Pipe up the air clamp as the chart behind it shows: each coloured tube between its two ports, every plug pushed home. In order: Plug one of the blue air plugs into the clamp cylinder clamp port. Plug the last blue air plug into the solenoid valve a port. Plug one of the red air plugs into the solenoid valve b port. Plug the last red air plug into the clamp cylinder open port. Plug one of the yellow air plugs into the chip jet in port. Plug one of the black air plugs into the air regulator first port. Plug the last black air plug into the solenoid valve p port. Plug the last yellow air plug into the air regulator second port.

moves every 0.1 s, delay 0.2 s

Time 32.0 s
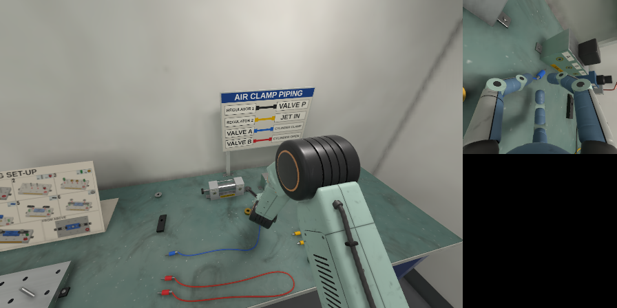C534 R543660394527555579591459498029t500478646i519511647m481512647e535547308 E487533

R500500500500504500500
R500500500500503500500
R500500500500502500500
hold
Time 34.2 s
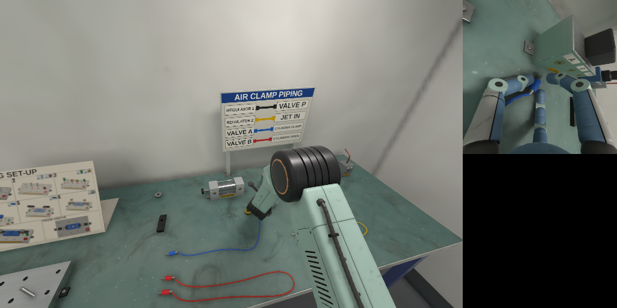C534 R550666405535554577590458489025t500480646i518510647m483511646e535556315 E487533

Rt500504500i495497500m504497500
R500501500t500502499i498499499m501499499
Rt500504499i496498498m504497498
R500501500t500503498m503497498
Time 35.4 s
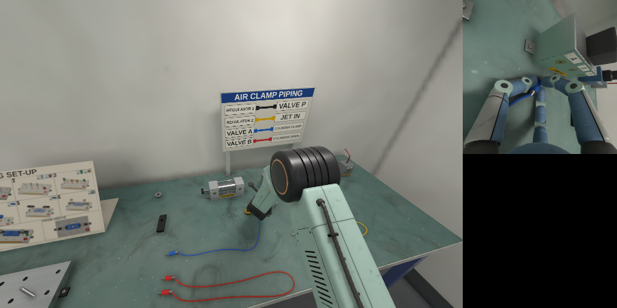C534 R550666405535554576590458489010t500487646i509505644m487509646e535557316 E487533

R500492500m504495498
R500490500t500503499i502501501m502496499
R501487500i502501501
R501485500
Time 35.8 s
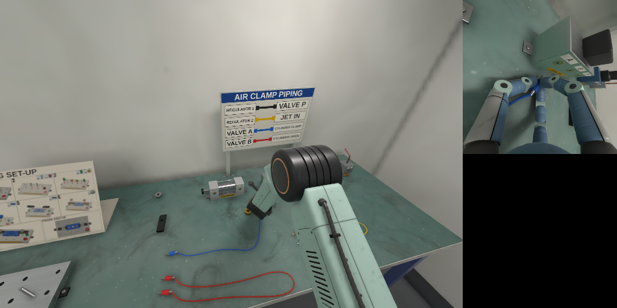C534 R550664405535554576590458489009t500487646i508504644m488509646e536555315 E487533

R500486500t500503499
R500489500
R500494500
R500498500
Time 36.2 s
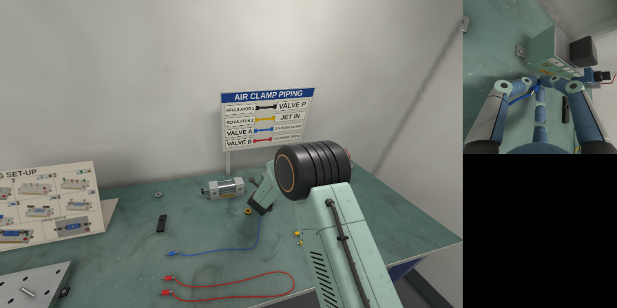C534 R550659405535554576590458489011t500486646i509505644m487509646e536551312 E487533

hold
hold
R501500498500496500500
R503500496501492500500
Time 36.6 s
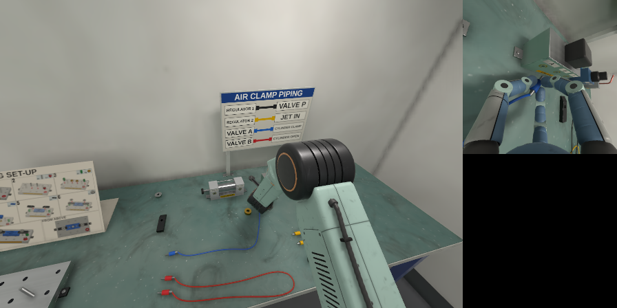C534 R550657405535554576590458489011t500486647i509505644m487509646e536550311 E487533

R504499495501490500500
R505499495500489500500
R505500495500489500500
R504500494500489500500
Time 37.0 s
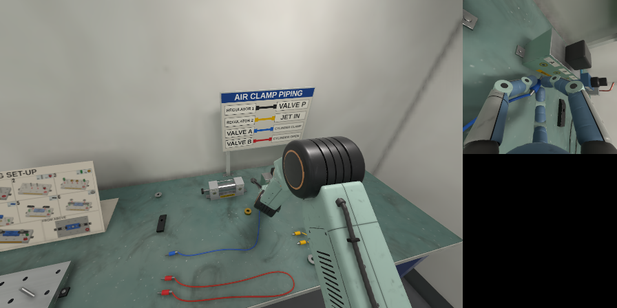C534 R551657404526554580591458499011t500486647i509505644m487509646e539548310 E487533

R504499494500488500500
R505499495501488500500
R505500495501489500500
R504500495500489500500
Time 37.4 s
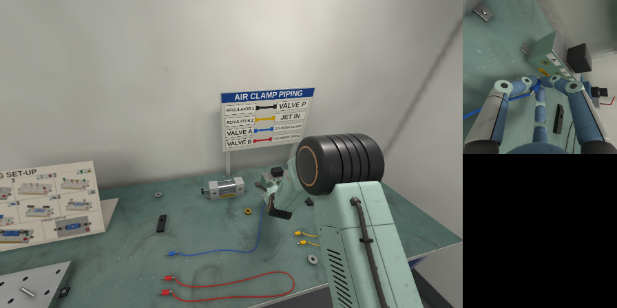C534 R552656401512554584589458515011t500486647i509505644m487509646e544546309 E487533

R504499495500489500500
R504500495500489500500
R504500495500488500500
R504499495501489500500
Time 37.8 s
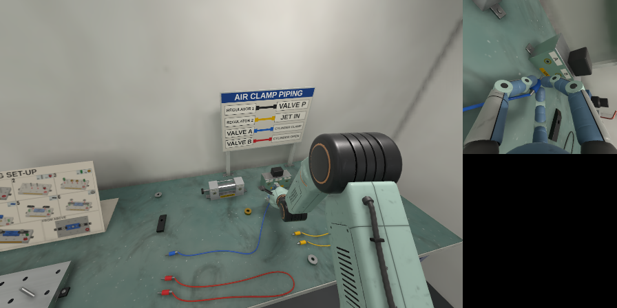C534 R554656399498553585586458529011t500486647i509505644m487509646e550545308 E487533

R504499496501490501500
R503500497500492501500
R502500498
hold
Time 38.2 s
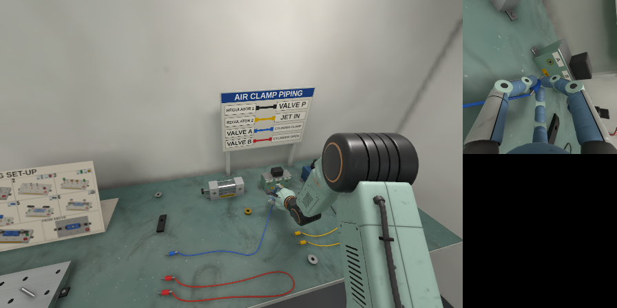C534 R555656397484552584581458542011t500486647i509505644m487509646e556545308 E487533

hold
hold
hold
R498500507500499500500
R496499514500498499500
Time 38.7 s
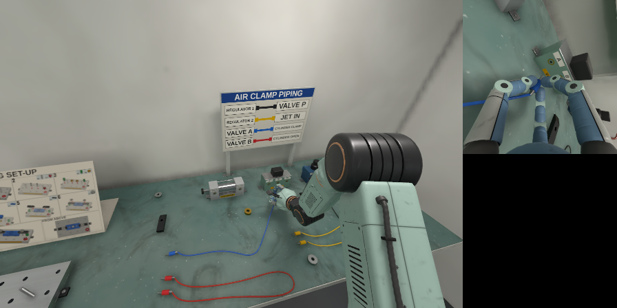C534 R555656396482553583580458543011t500486647i509505644m487509646e557545308 E487533

R495499517500497499500
R495499518
R496500516499498500500
R496499513
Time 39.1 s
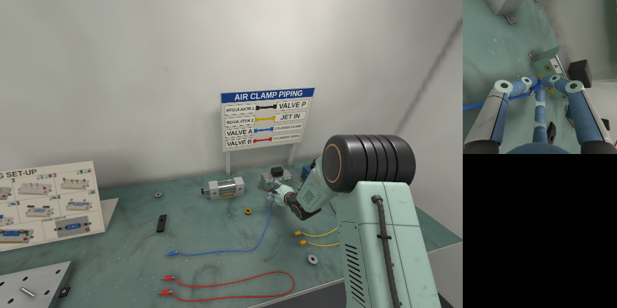C534 R554656402480553583578457546011t500486647i509505644m487509646e557546309 E487533

R498500508500499500500
R499501505
R500501504
R500501503
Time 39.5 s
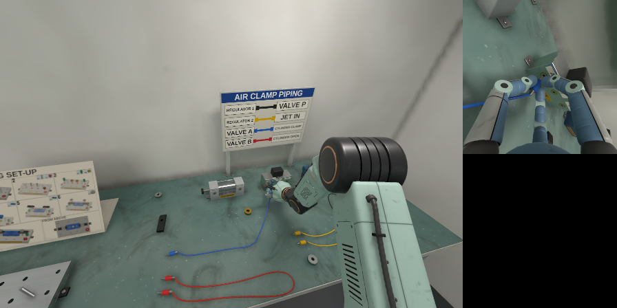C534 R552656407479553582577458548011t500486647i509505644m487509646e556548311 E487533

R501501503
R501501503
R500501503
R499500503
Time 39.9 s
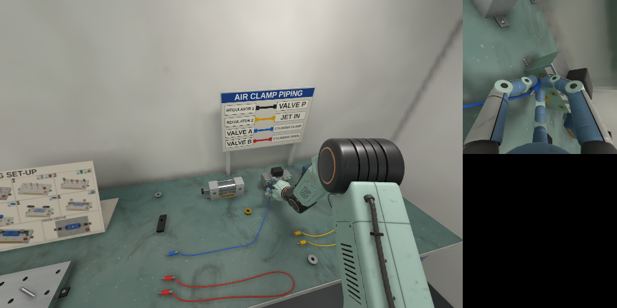C534 R552656409479553582577458548011t500486647i509505644m487509646e556549312 E487533

R499500503
R498500504
hold
hold
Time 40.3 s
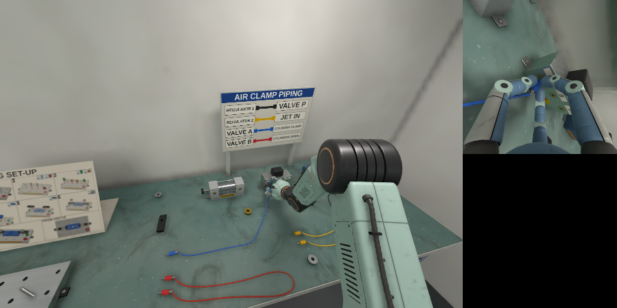C534 R552656410479553582577458548011t500486647i509505644m487508646e556550312 E487533

Ri499500500m504496498
Rt500504498i498499499m505495497
Rt500506497i496498498m508494495
Rt500510495i492495495m513491492
Rt500512494i490494494m515490491
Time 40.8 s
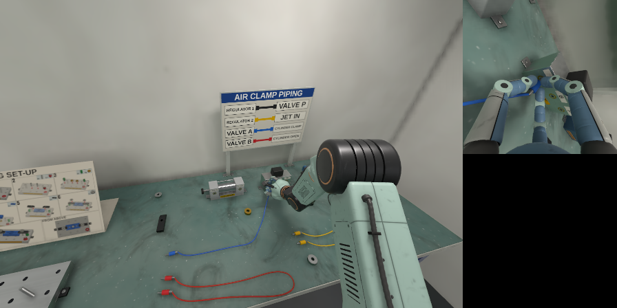C534 R552656410479553582577458548010t500486646i508505644m487508646e556550313 E487533

R500500501
R500500502t500512494i495497497m514489491
hold
R499501502
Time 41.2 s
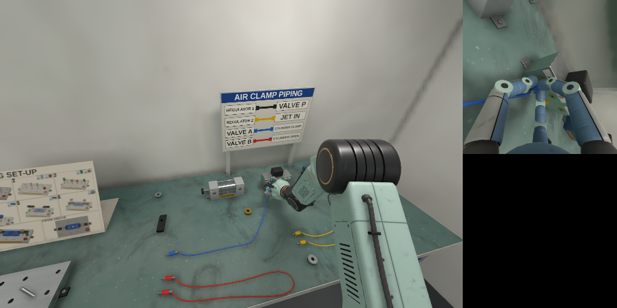C534 R552656411479553582577458548004t500487646i503502641m489508645e556550313 E487533

R499501503
hold
Rm512488492
hold
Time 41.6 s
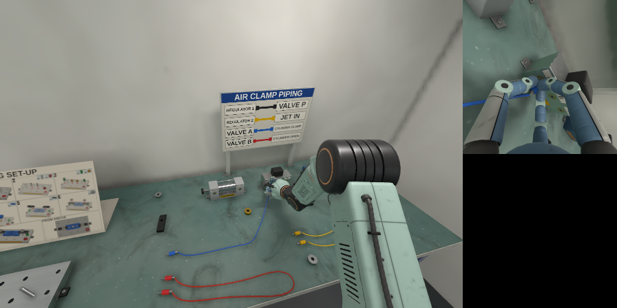C534 R552656411479553582577458548003t500488646i503501641m489508645e556550313 E487533

hold
Rt500506498i498499499m506494497
Rt500501500i500501500m501500500
Rt500498500i502501500m498501500
Rt500496500i504502501m497502500
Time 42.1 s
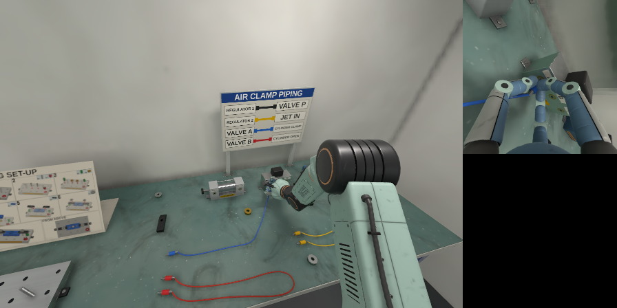C534 R552656411479553582577458548004t500487646i502501641m488508645e556551313 E487533

Rt500493500i509505503m494503500
Rt500493500i511506504m493503501
Ri510506504m496501501
Rt500498500i508505503
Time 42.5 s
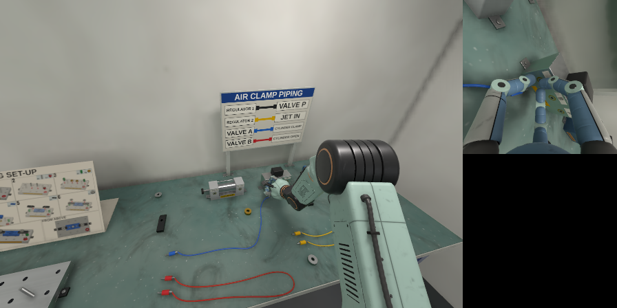C534 R552657411479553582577458548015t500482646i508504642m485511646e556551313 E487533

hold
Ri506504502
R500500499503500501500i507504503
R502501494508500502500i507504503
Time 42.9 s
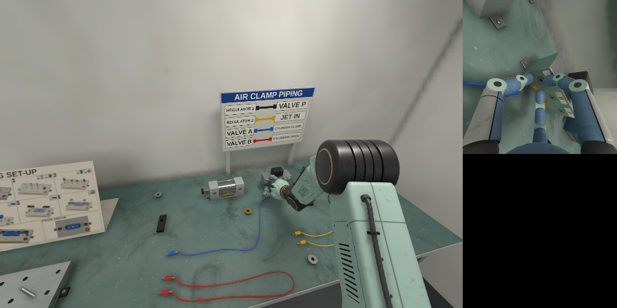C534 R552657411479553582577458548024t500478646i514508644m482511647e556551313 E487533

R503504491512501503500i507504503
R504505490513501503500i502501501
R504507489513501503500i499499500
R503508489513501503500i498499499
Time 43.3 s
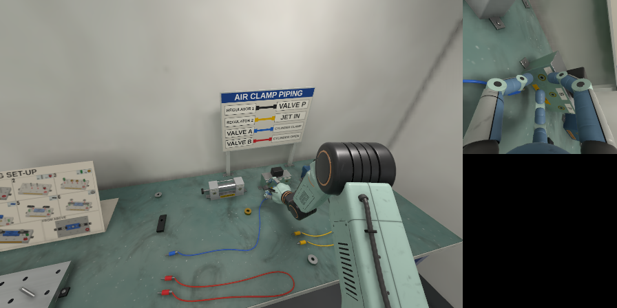C534 R552657409478541588579455541029t500478646i521512647m482511647e557553315 E487533

R502508492510501503500i498499499
R501504496
hold
hold
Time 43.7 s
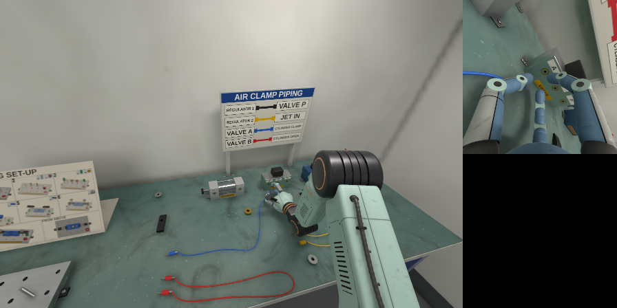C534 R554660405478526594581452533028t500478646i519511647m482511647e559560319 E487533

hold
R498500497499503499500t500499500i501500500m499500500
R495500494497507499500
R492500492495511499500
R491499491493513499500
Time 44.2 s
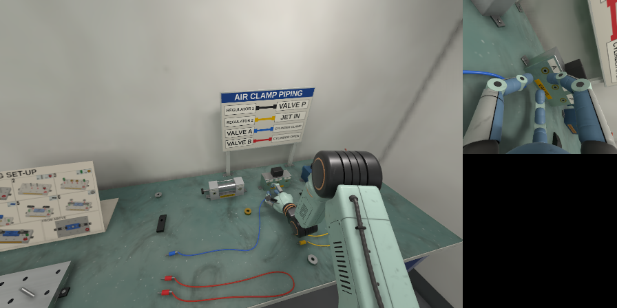C534 R553659404479527594582452532027t500478646i519511647m482511647e558560319 E487533

R491499490493513500500
R491500490493513500500
R491500490493514500500
R491499490493514500500
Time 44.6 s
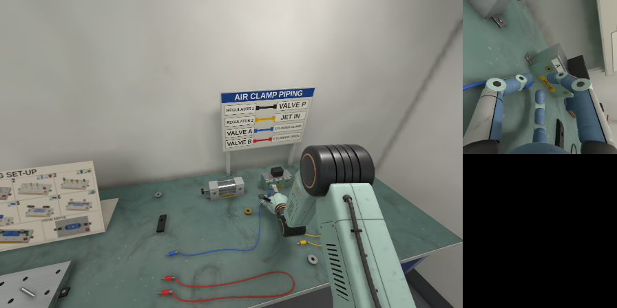C534 R550659400496535594586453521029t500477646i520511647m481511647e549555316 E487533

R491499490493513501500
R491500491493513501500
R491500491493513501500
R491500491494513502500
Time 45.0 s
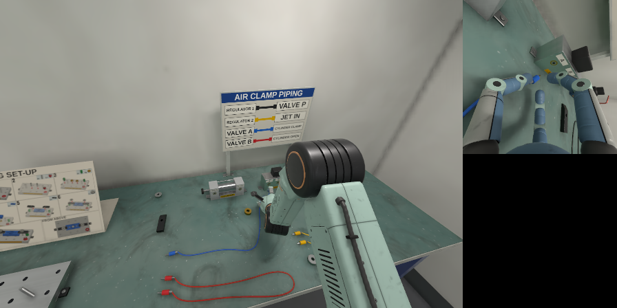C534 R547660396514545588589456508029t500477646i520511647m481511647e540550312 E487533

R494500493495510502500
R496500496497506501500
R498500498498503500500
R499500498499502500500
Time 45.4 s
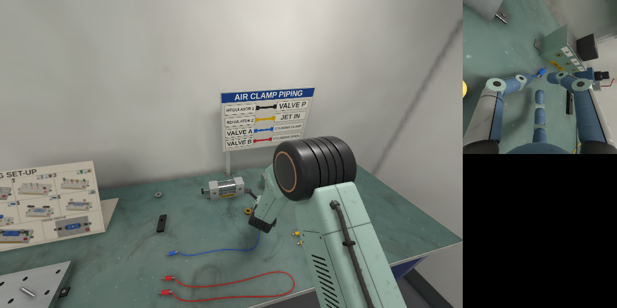C534 R544660392528553580591458496029t500477646i520511647m481511647e534547308 E487533

hold
R500500500500501500500
hold
R500500500
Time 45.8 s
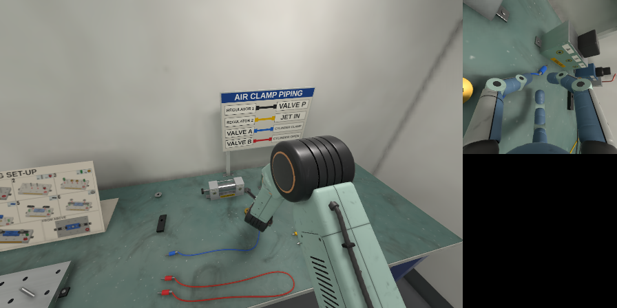C534 R543660391530554578591458494029t500477646i520511647m481511647e533547308 E487533

hold
hold
R505500508500502500500t500501500i498500500m501499500
R509501517500503500500t500504499i494497498m505497498
R512502522499504500500t500501500i499500500m501499500
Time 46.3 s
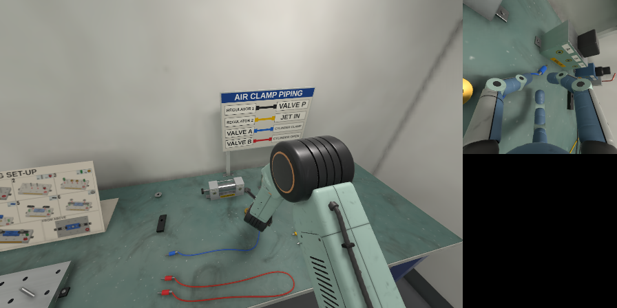C534 R544660392531554578590458493029t500477646i520511647m481511647e533547308 E487533

R513502523499505500500m499500500
R510505519500504501500
R507509514
R504511508500501500500
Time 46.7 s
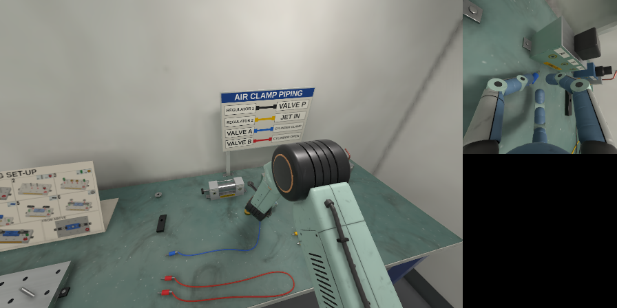C534 R549661401536555575590458487025t500479646i518510646m482510646e535550311 E487533

R502510504
R500508501
R500505500
R500503500
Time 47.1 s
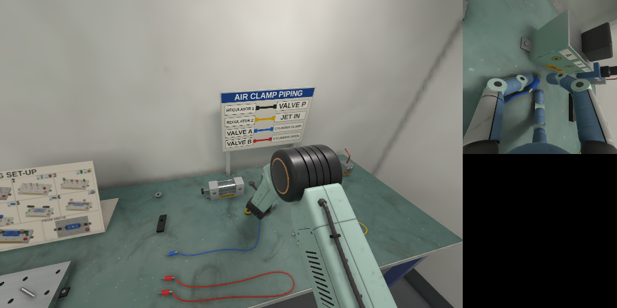C534 R551665404537555575590458486027t500479646i518511646m481510646e535555314 E487533

hold
Rm499500501
Rt500498501
Rt500503501i496498500m503497501
R501501500
Rt500504500i496497500m504497500
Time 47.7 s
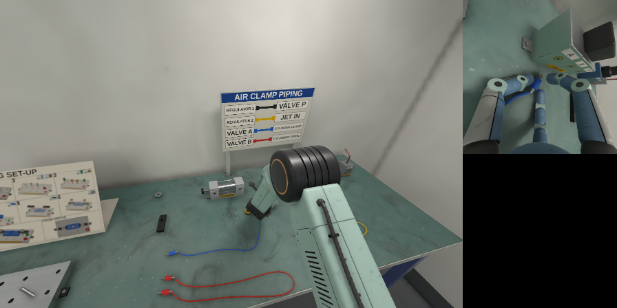C534 R550666404537555575590459486025t500480646i518511646m482511646e535556315 E487533

Rt500505500i496497500m505496500
R500501500t500501499i499499499m502498499
Rt500503499i496498498m505497498
R500501500m504497497
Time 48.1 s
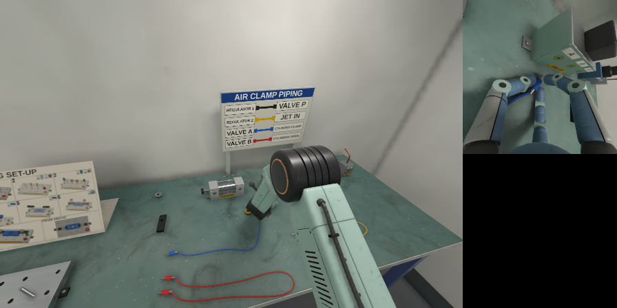C534 R551666404537555575590458486015t500485647i514508647m487508647e535556315 E487533

Rt500504499i497498499
R500501500
Rm502496499
Ri499500500
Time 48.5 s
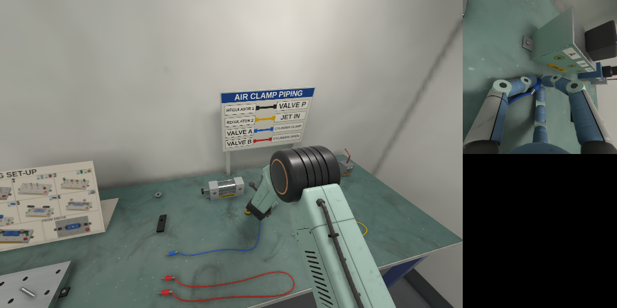C534 R551666404537555575590459486011t500485646i510506645m488509646e535556315 E487533

Ri498499499m503495498
R500500500t500504498m505494497
R500498500t500505498i497498499
R500495500i497499499m506493497
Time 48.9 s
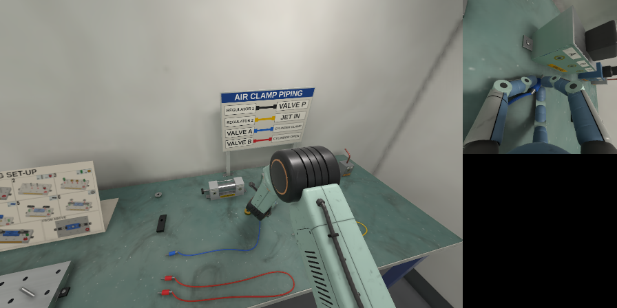C534 R551666404537555575590459486010t500486646i509505644m488509646e535556315 E487533

R500492500m505493497
R500490500
R500487500
R500485500
